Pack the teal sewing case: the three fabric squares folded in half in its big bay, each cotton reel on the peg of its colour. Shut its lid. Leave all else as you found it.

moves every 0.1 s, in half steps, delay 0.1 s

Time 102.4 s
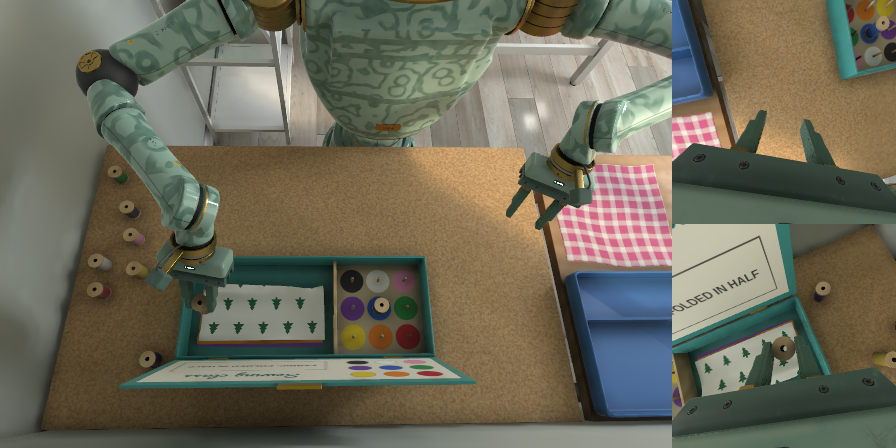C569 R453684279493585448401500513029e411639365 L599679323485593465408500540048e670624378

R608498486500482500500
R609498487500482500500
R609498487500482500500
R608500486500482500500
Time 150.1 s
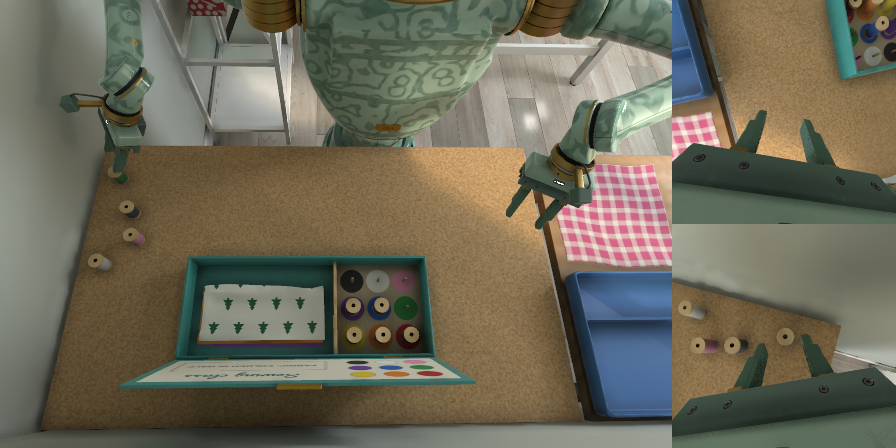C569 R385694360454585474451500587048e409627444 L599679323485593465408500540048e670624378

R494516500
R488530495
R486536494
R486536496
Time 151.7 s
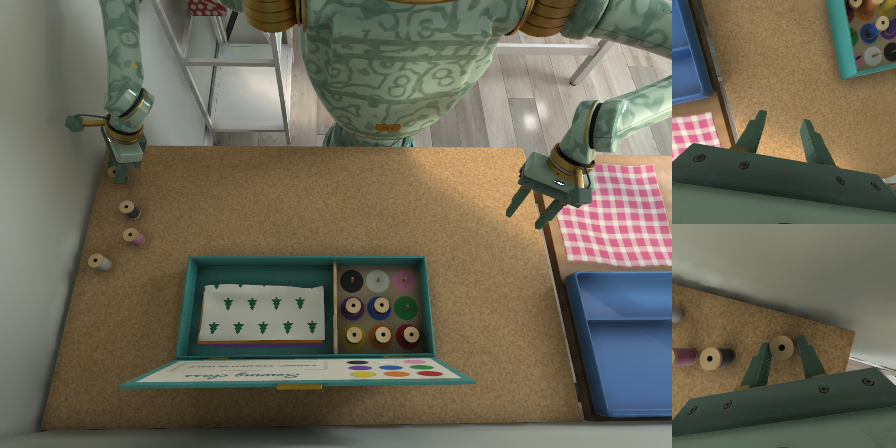C569 R381706358454585474451500587037e406630439 L599679323485593465408500540048e670624378

hold
hold
hold
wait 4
R500486500
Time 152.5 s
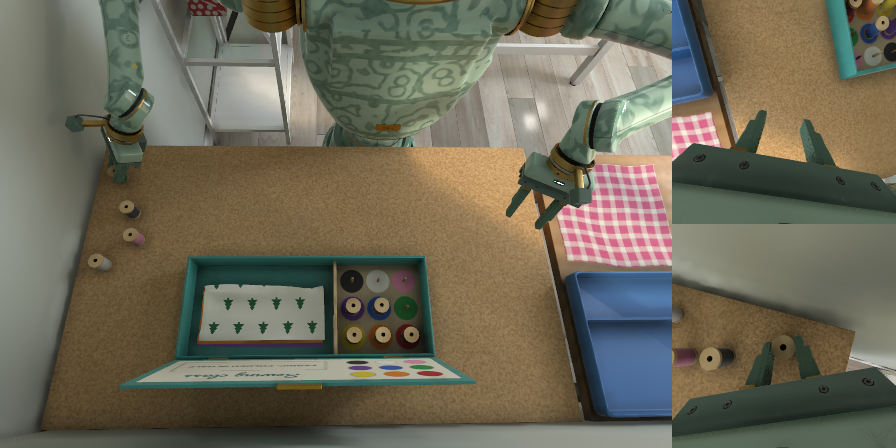C569 R381706358454585474451500587029e406630439 L599679323485593465408500540048e670624378

R500474500
R500470500
R500470500e504498507
R505464494e503498503
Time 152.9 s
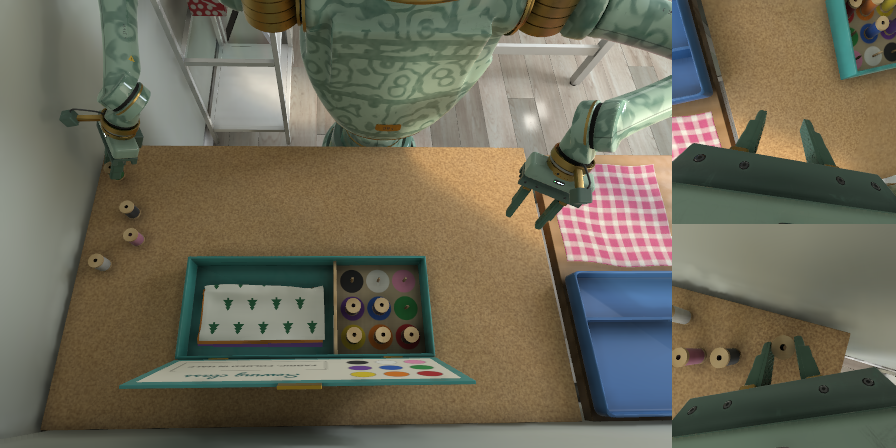C569 R381700358454585474451500587029e407628441 L599679323485593465408500540048e670624378

R510456491500498500500e501490504
R511454488501496502500e500490500
R513456486501494502500
R520464469500490500500
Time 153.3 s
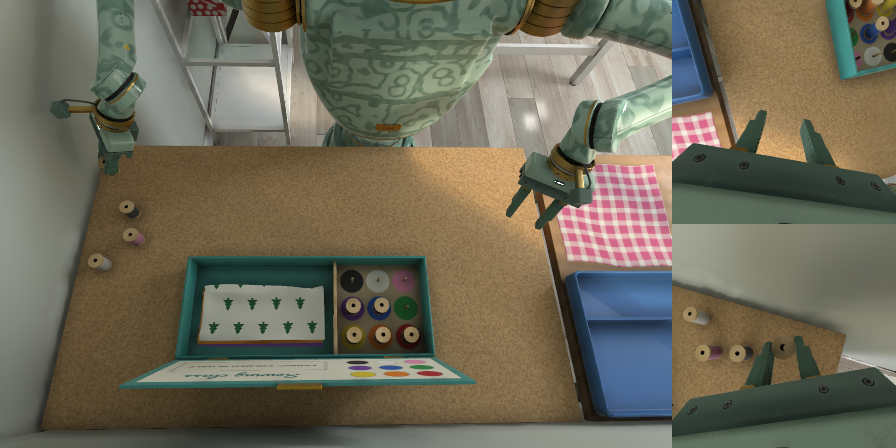C569 R383691356454585473449500586029e407626441 L599679323485593465408500540048e670624378

R525468451500488500500
R528474444500488500500
R529476442500486500500
R541484438500482500500
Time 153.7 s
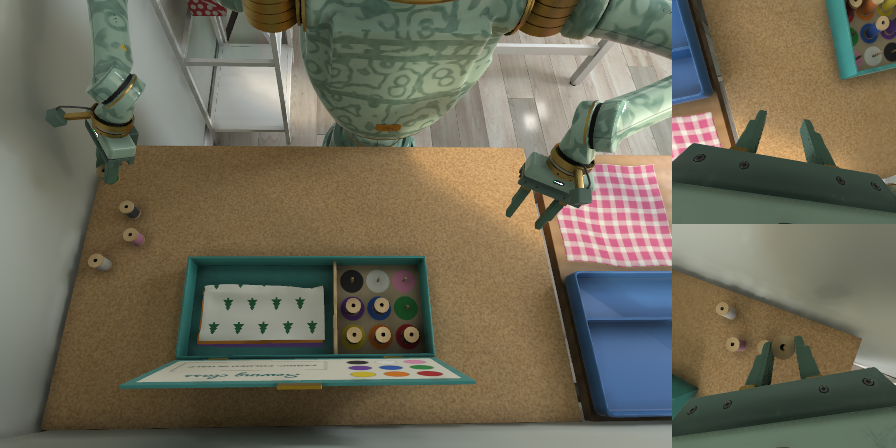C569 R389685344457585469441500580029e403625432 L599679323485593465408500540048e670624378

R552492435500478500500
R559498431500474500500e483508440
R559498431499474498500
R558498433499476498500
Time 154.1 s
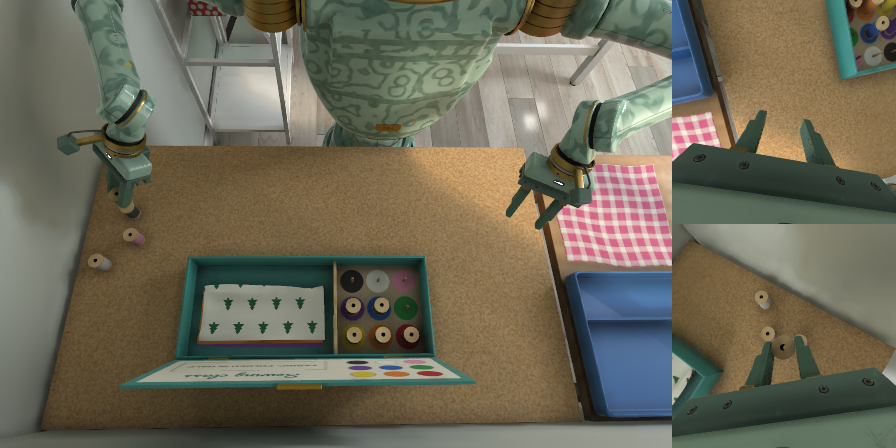C569 R401684329463585462427499569029e399626419 L599679323485593465408500540048e670624378

R561498437500476500500
R571498444498474501500
R580498452498474499500
R585498457499474498500
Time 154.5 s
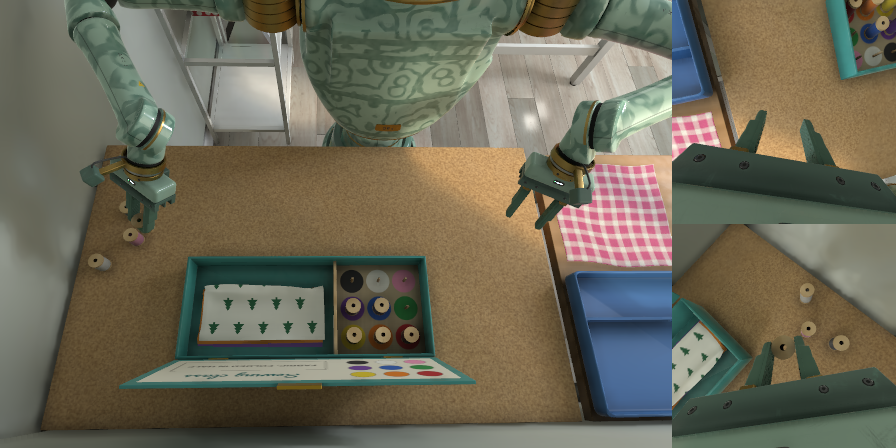C569 R416684317471585455416500554029e398625405 L599679323485593465408500540048e670624378

R588500458500474500500
R586500459500474500500
R586498461500474500500
R586498461500474500500
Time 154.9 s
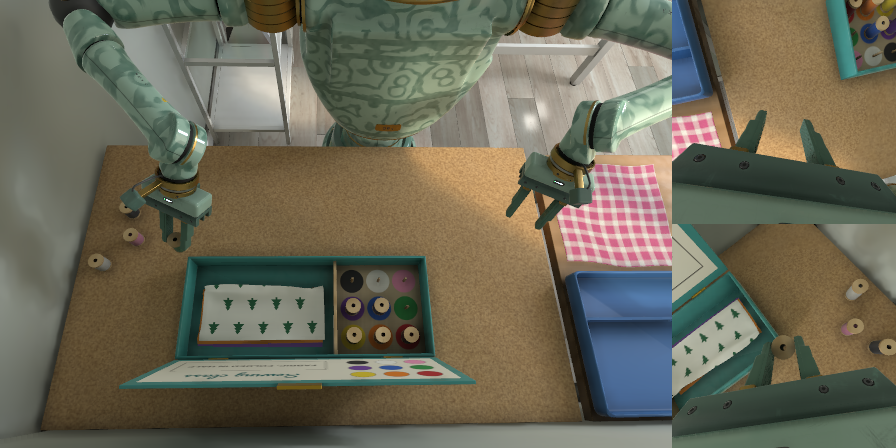C569 R435684308480585451407499537029e399626389 L599679323485593465408500540048e670624378

R586500459499474498500e519496428
R586500459499474498500
R586498461500474500500
R596498472500472500500
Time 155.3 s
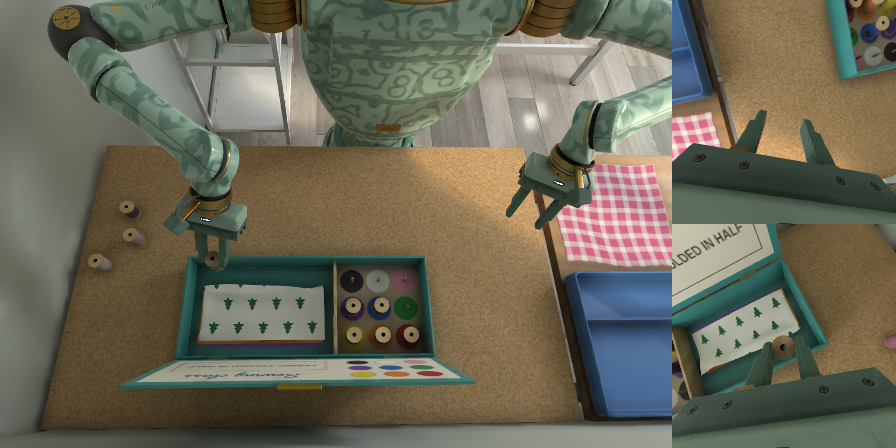C569 R454684299490585448402499518029e405625373 L599679323485593465408500540048e670624378

R608498486499470498500
R612500491499470498500
R612500491499470498500e549498430
R612500491500470500500
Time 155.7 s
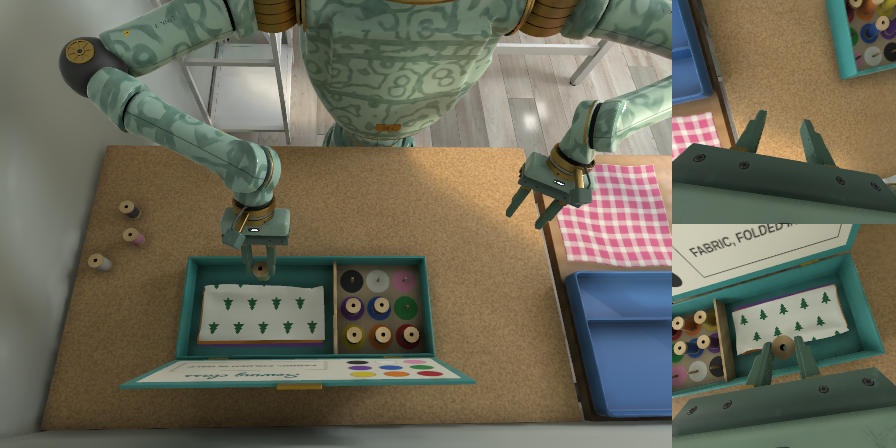C569 R478684296502585447400500496029e413626358 L599679323485593465408500540048e670624378

R612498493498470501500
R613500495499470498500
R610500493499470498500
R610500493499472498500
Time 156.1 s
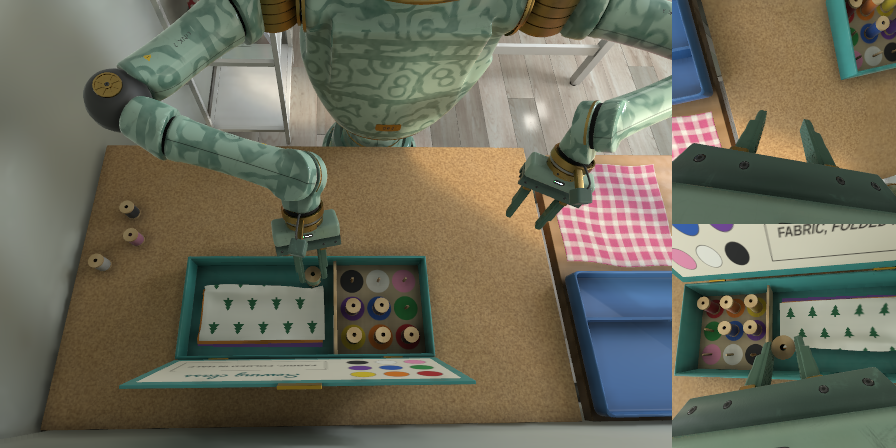C569 R503684294514585449404500473029e427627344 L599679323485593465408500540048e670624378

R612498493500472500500e572500448
R612498493500470500500e576498453
R608500492499470498500e574502462
R585506486499476498500e561510472
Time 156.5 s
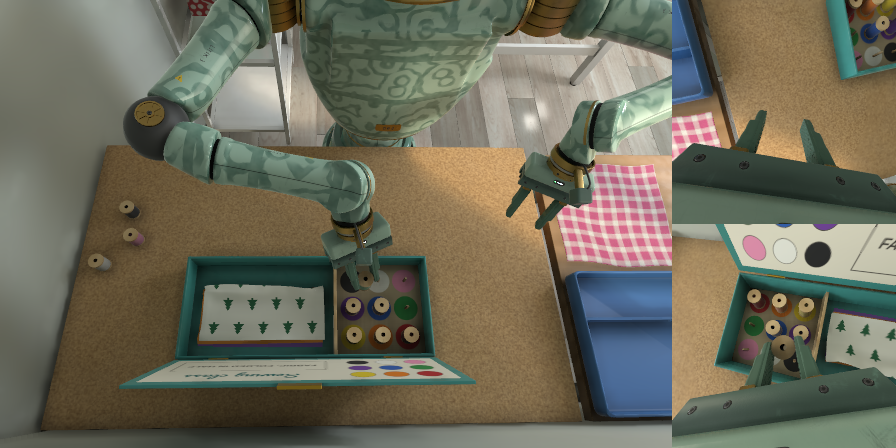C569 R527684292524585454412500453029e443627334 L599679323485593465408500540048e670624378

R565512479498480499500
R554518476498480499500
R550518477500482500500
R537518483500490500500
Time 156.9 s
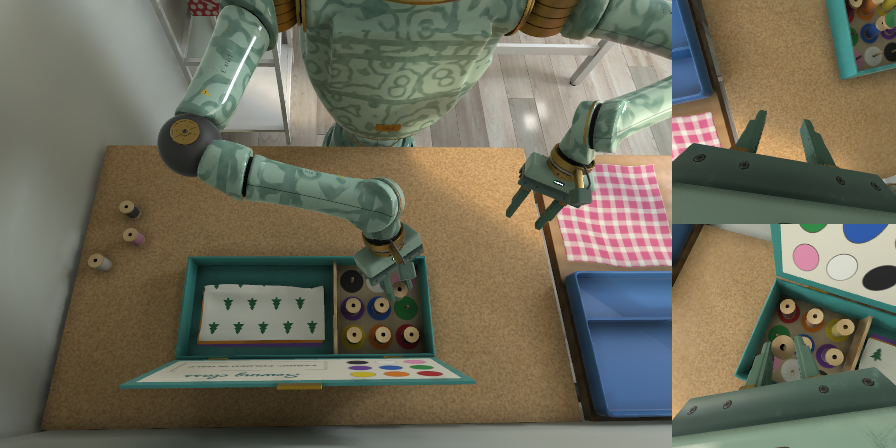C569 R540688288531585458420500441029e454631330 L599679323485593465408500540048e670624378

R524520489
R516522491
R515520494
R510518497
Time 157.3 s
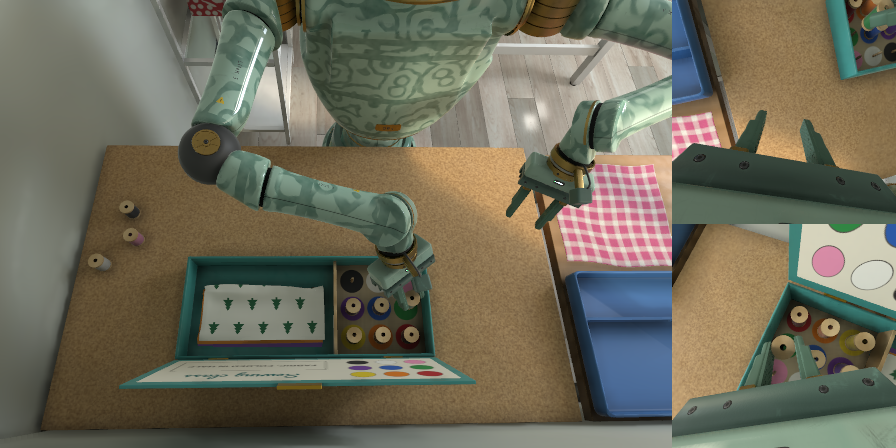C569 R545692285532585458420500440029e459634329 L599679323485593465408500540048e670624378

R502518499
R498516501
R498516501
hold
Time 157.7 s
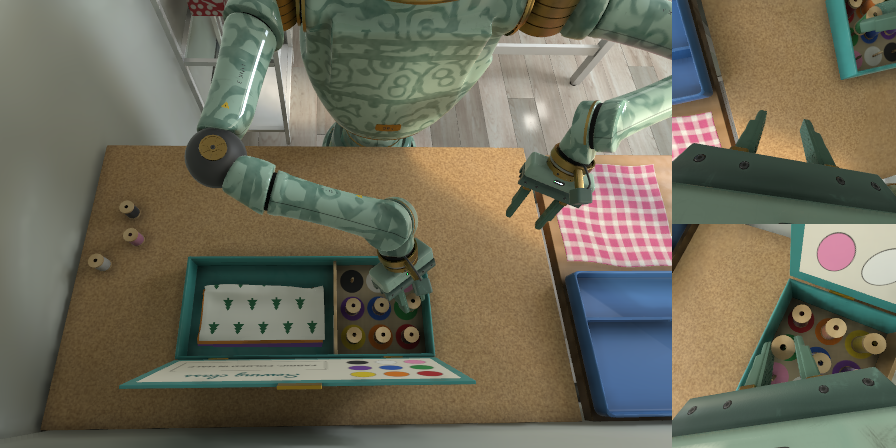C569 R545696285532585458420500440029e459636329 L599679323485593465408500540048e670624378

hold
hold
R499502498
R499504498
R498506499
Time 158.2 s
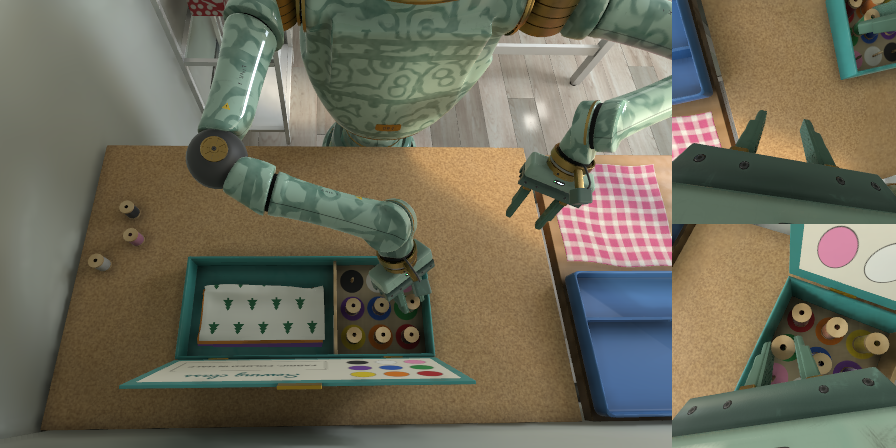C569 R545697285532585458420500440029e460637329 L599679323485593465408500540048e670624378

R498508501
R498510501
R500510500
R501512502
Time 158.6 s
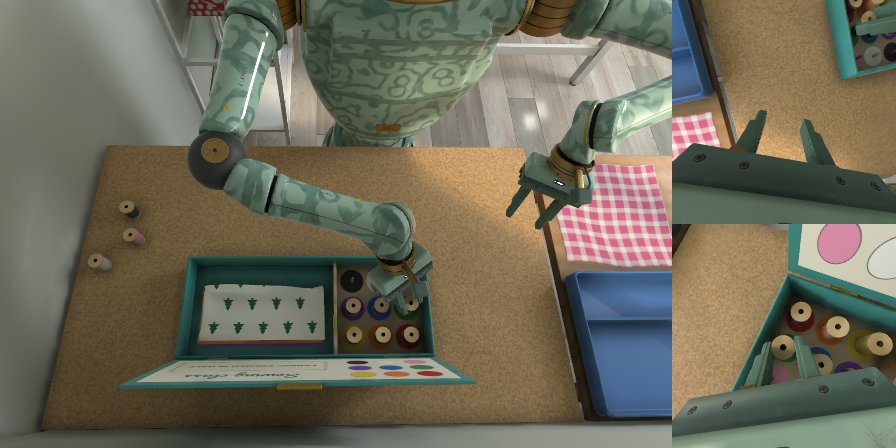C569 R545699285532585458420500440029e460638329 L599679323485593465408500540048e670624378

R501512502
R501512502
R501510502
R500510500
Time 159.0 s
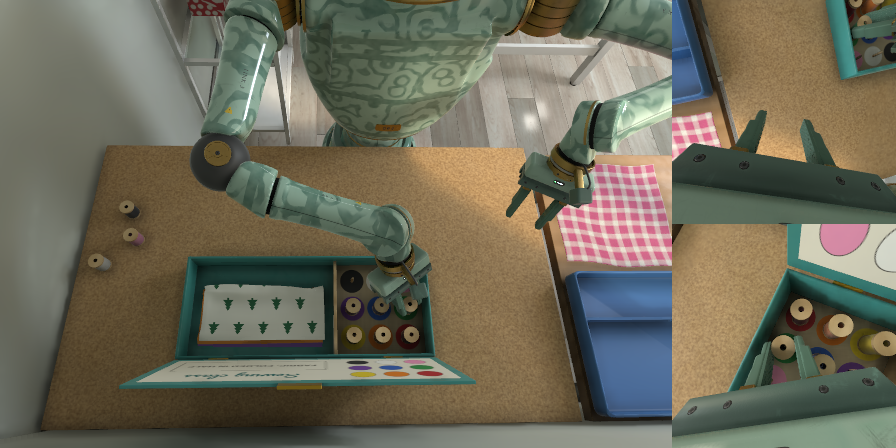C569 R545702285532585458420500440029e460640330 L599679323485593465408500540048e670624378

R498510501
R499506502
hold
R500500500
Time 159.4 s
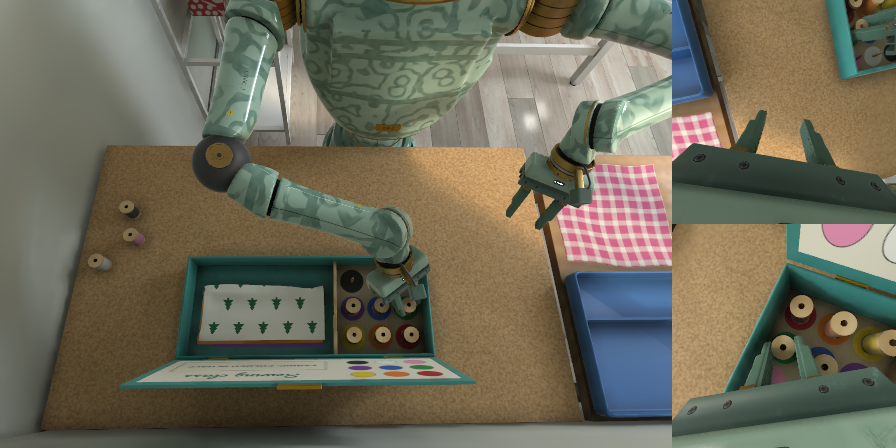C569 R545704285532585458420500440029e460641330 L599679323485593465408500540048e670624378

hold
R500498500500500500510
R501498502
hold
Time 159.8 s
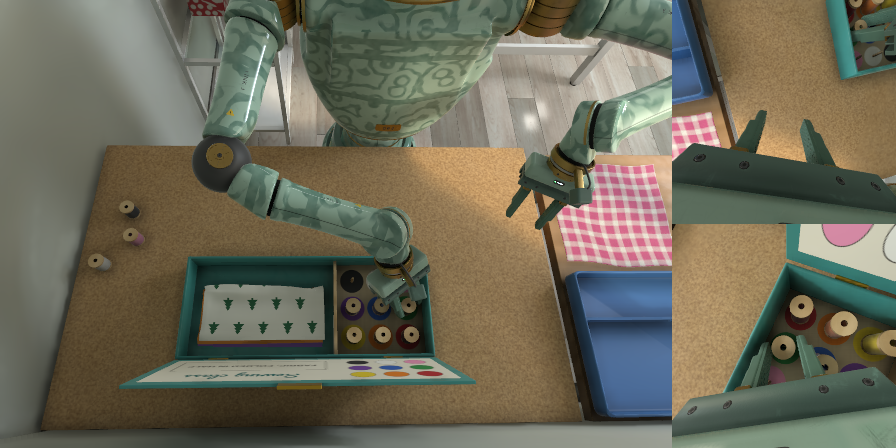C569 R545704285532585458420500440039e460641330 L599679323485593465408500540048e670624378

hold
R498498501
R497486505
R494472508
R492464509500500500497
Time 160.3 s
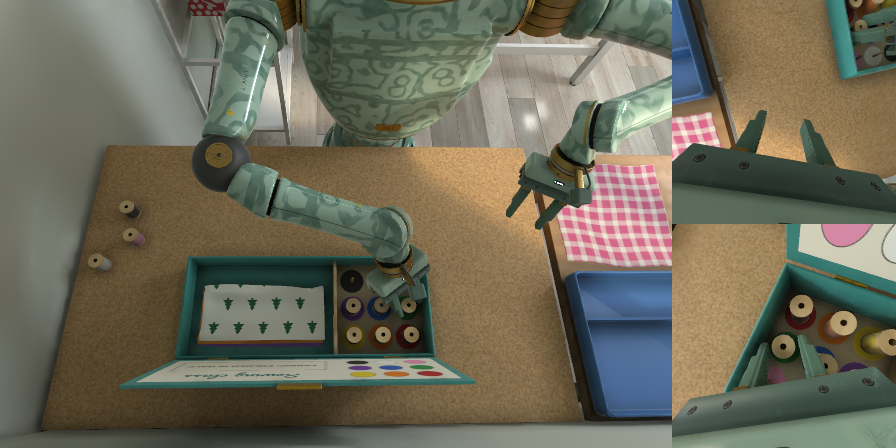C569 R545702285532585458420500440039e459639330 L599680323485593465408500540048e670624378

R492466509
R498480507
hold
R500498500
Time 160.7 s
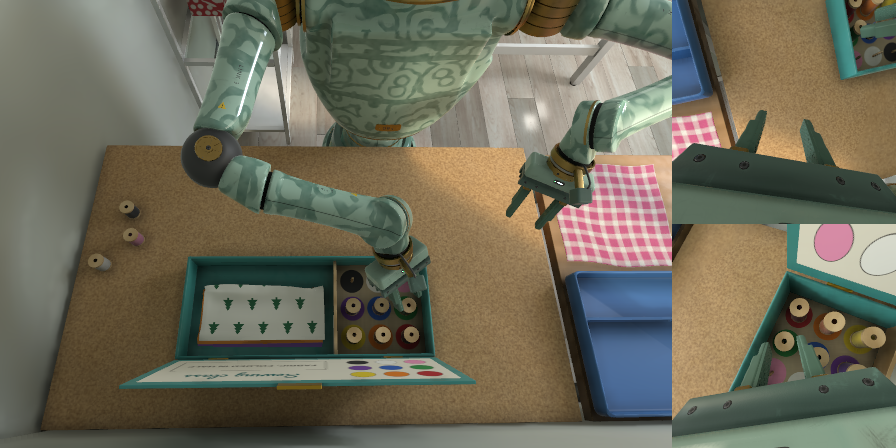C569 R544697287532585458420500440036e458637330 L599679323485593465408500540048e670624378

hold
hold
hold
R484476509500502500504
R467454516500504500508
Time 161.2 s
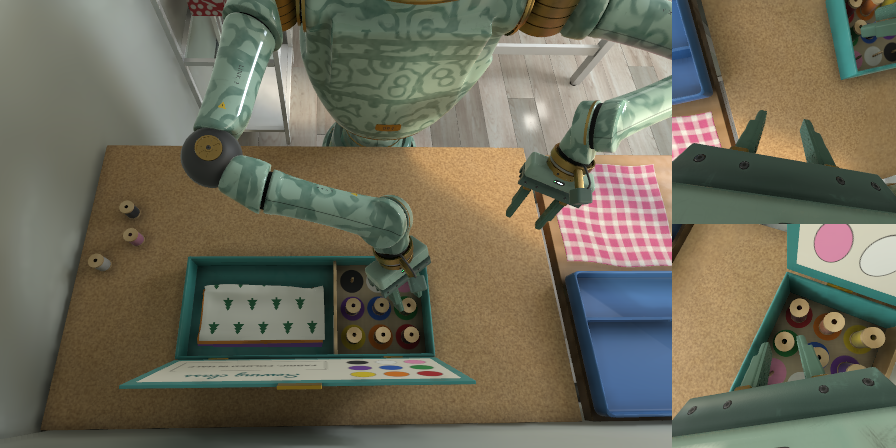C569 R543696287532585458420500440036e456636330 L599680323485593465408500540048e670624378

R459444516500506500500
R454450515500508500500
R429470514502514499500e442472521
R400490514502522501500
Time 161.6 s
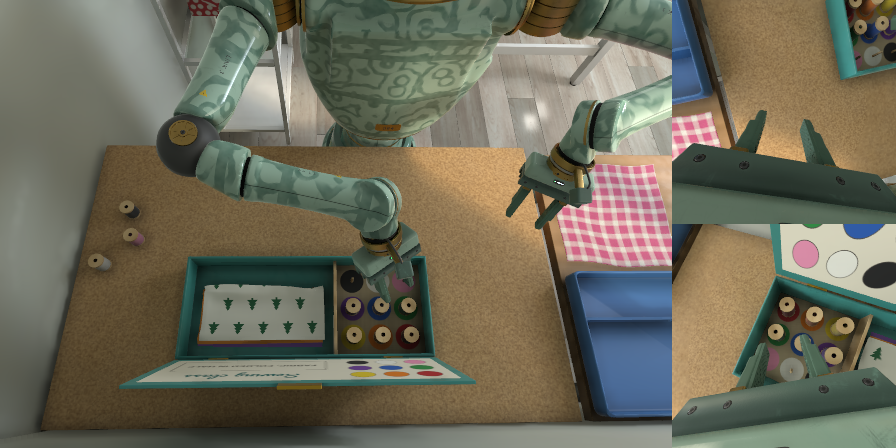C569 R534685290530585456417500444044e445629333 L599680323485593465409500540048e670624378

R387500514502524501500
R385502514502526499503
R385502514502526499500
R387500514502526501500
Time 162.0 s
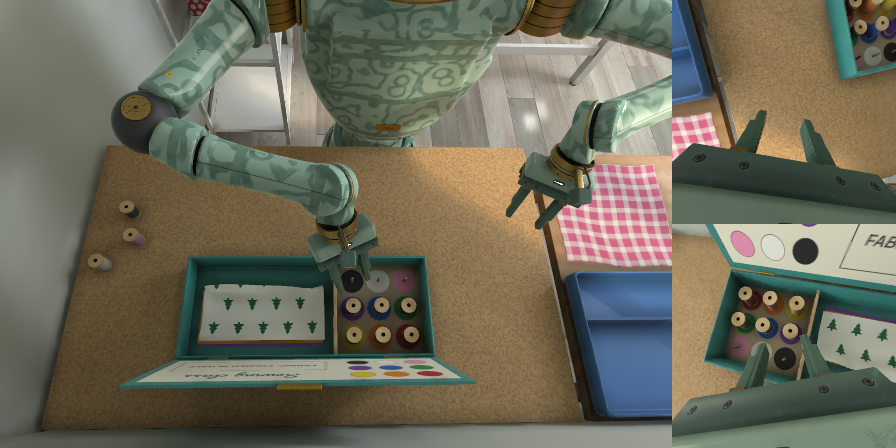C569 R510685293521585452408501460047e427628343 L599680323485593465409500540048e670624378

R385500514502526501500e434488561
R385500514502526501500
R385502514502526501500
R387500514502524501503
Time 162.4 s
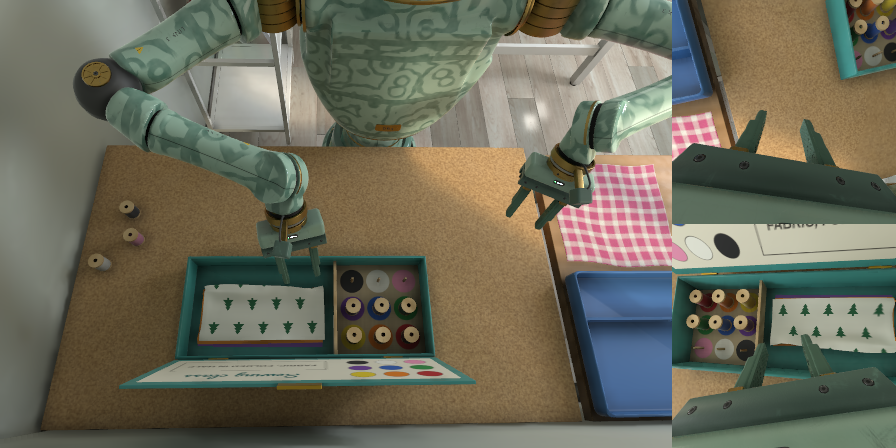C569 R485685296512586450402501479047e413627358 L599680323485593465409500540048e670624378

R385500514502526501500
R388500517502526501500
R397504525502522501500
R407506533502520501500
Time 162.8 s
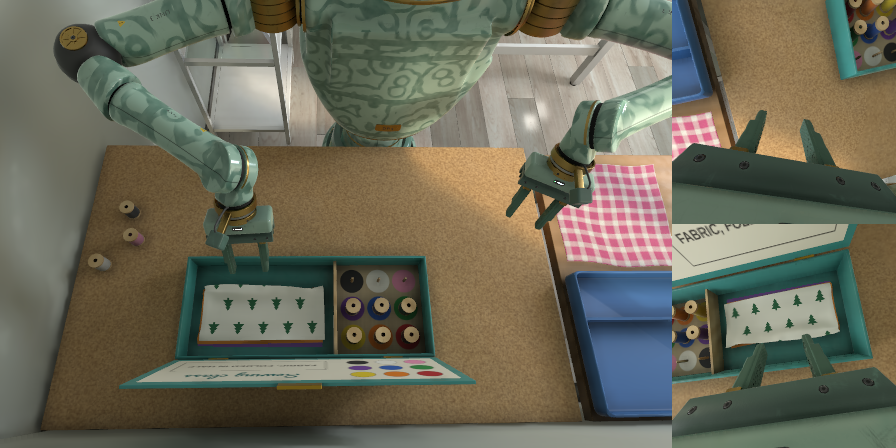C569 R461685299502587451400501497050e404627375 L599679323485593465409500540048e670624378

R412506536502520501500
R411504538501520502500
R411504538500520500500
R411506538502520499500
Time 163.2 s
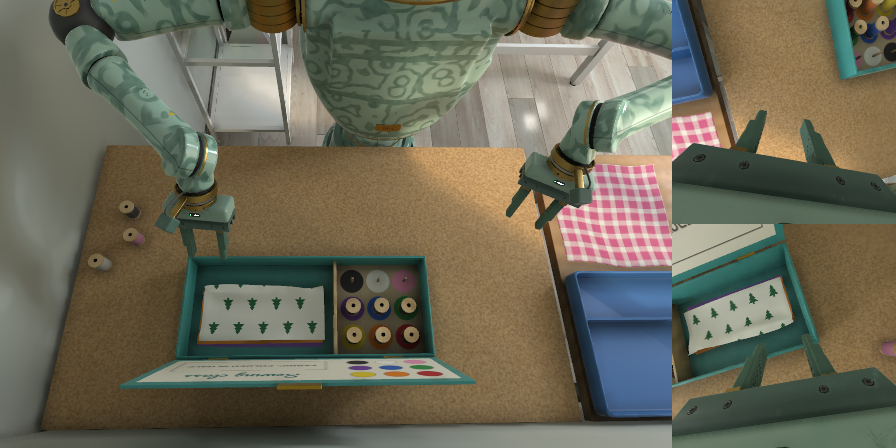C569 R441687307495587452401501512050e399626392 L599679323485593465409500540048e670624378

R411506536502518501500
R411506536502518501500
R411506538502520501500
R413506538501520502500e500500558
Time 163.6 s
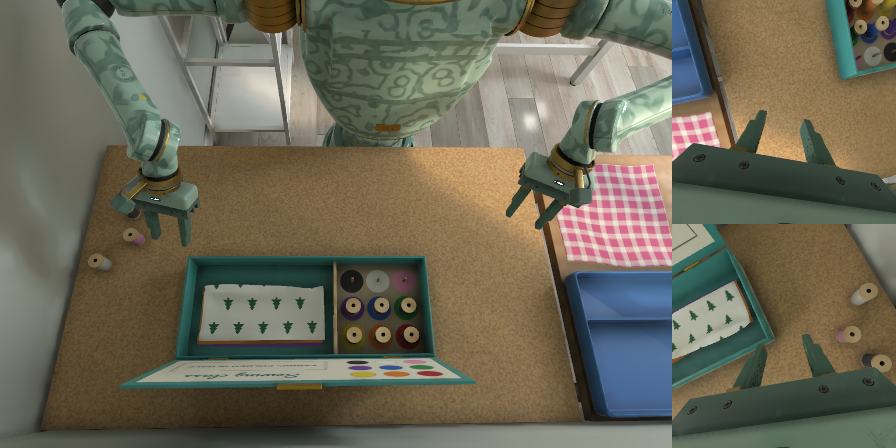C569 R421688315488588454403500526050e398625406 L599679323485593465409500540048e670624378

R424512532501516502500e501504548
R437518526500512500500
R440518523500512500500
R444518522502510499500
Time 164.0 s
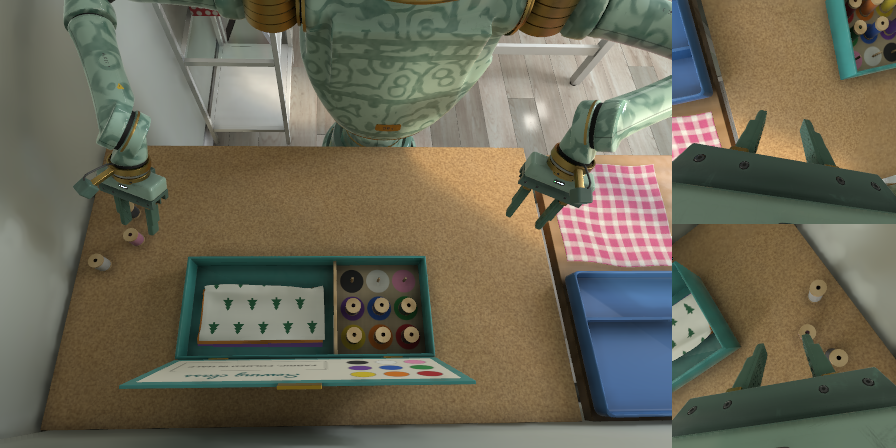C569 R406691321483588456407500537050e399625415 L599679323485593465409500540048e670624378

R467512514502506501500
R491504505
hold
R500498500
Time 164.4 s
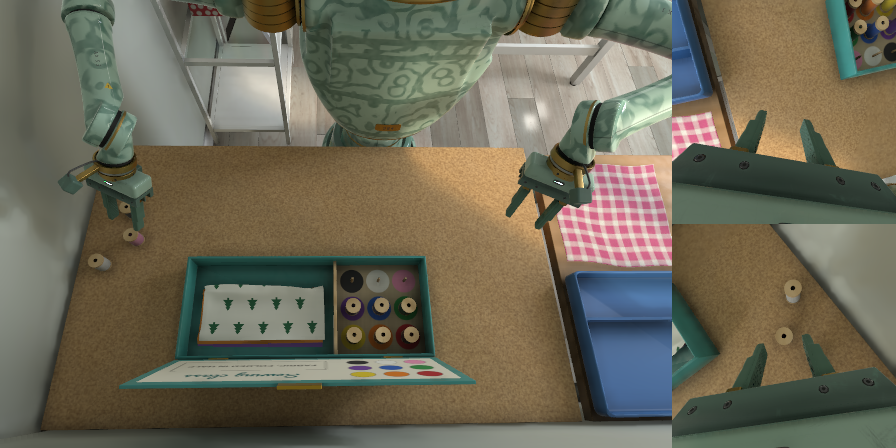C569 R400694324481589458409499540050e399625416 L599679323485593465408500540048e670624378

R500502500
R496516495
R495530489
R494536487
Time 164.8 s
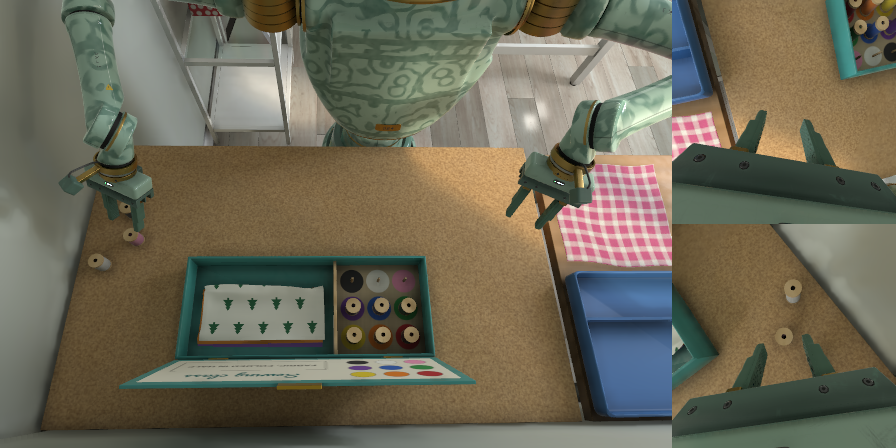C569 R399696323481588458409499540050e398625414 L599679323485593465408500540048e670624378

R493536490
R495528491
R496520495
R497518497
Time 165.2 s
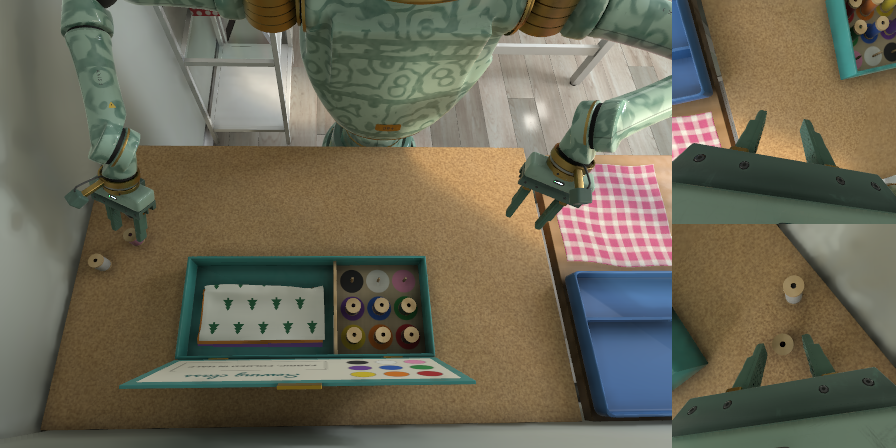C569 R398703320481588458409499540050e398626410 L599679323485593465408500540048e670624378

R499518496
R499510496
hold
hold
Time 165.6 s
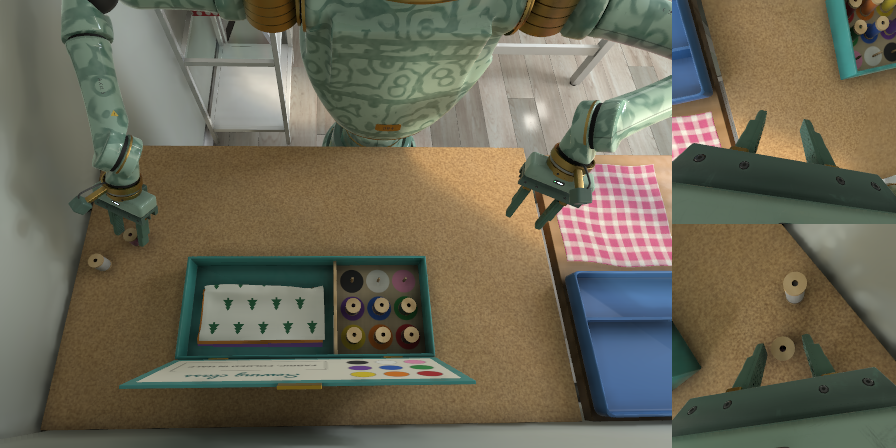C569 R397706319480588458409499541050e398626408 L599679323485593465408500540048e670624378

R501498502499500498486
hold
hold
hold
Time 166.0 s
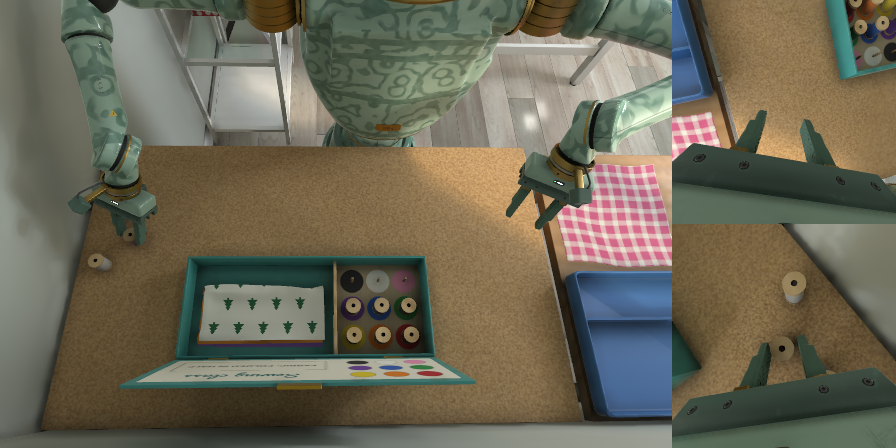C569 R397706320481589458409500540036e398626408 L599679323485593465408500540048e670624378

R500498500498500501487
hold
hold
hold
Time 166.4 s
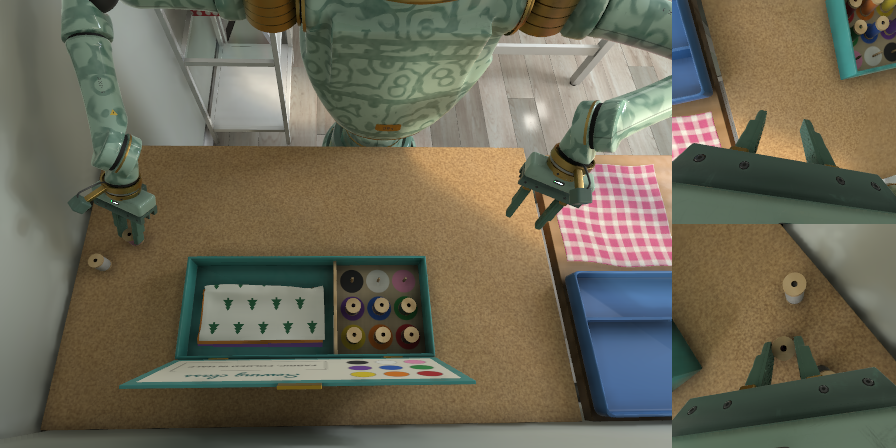C569 R397706319481588457409500541029e398626408 L599679323485593465408500540048e670624378

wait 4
R500488500
R500476500
R500468500
R502468501
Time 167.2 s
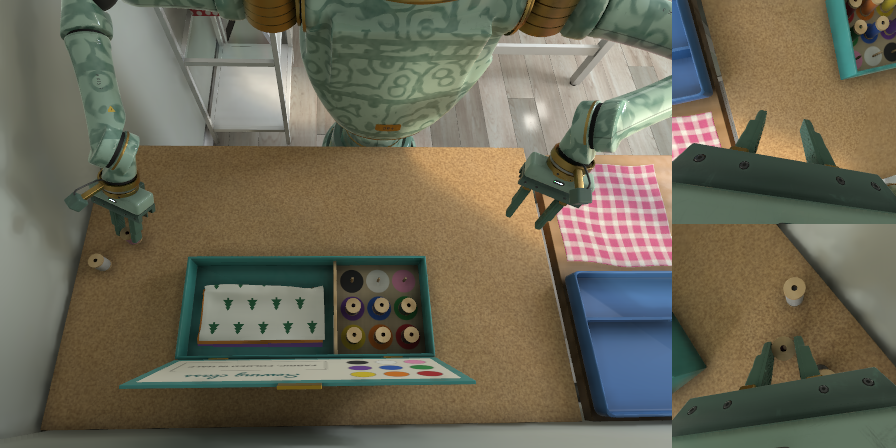C569 R397702319481588457409500540029e398626410 L599679323485593465408500540048e670624378

R510462499
R518458497501496502500e499504511
R522454496
R524456497500496500500
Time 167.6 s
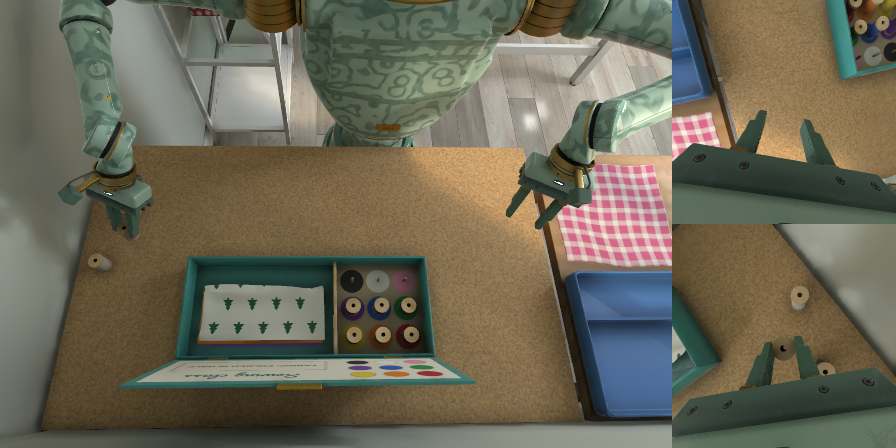C569 R401693319481588457408499539029e398626412 L599679323485593465408500540048e670624378

R538462495501492498500
R550468492500490500500
R555474490500488500500
R560476491500488500500
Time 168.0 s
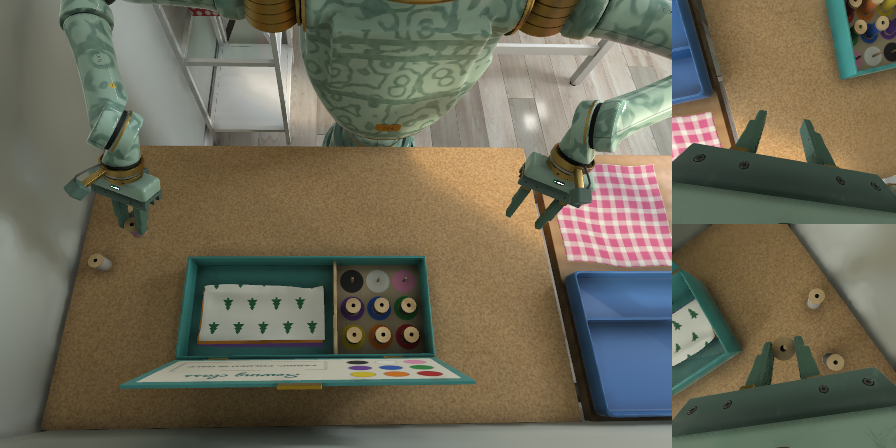C569 R410686318484588456405499532029e398625411 L599679323485593465408500540048e670624378

R578484490500486500500
R594494487500484500500
R604500485499482498500
R604500485499480498500
